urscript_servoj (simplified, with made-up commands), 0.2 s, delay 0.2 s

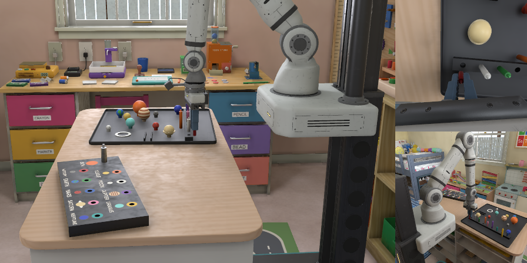R joints 11 36 140 -1 4 -17, 385 -64 52, 0 0 -100, 13 -99 0, 10. Torso joints 568. Base. Camera 527 1598 553, -9 -95 -30, -100 9 1
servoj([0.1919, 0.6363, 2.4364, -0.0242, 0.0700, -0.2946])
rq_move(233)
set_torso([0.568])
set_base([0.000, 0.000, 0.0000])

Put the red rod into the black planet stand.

servoj([0.0298, 0.5713, 2.3137, 0.0041, 0.2546, -0.1614])
rq_move(255)
set_base([0.000, 0.000, -0.0001])
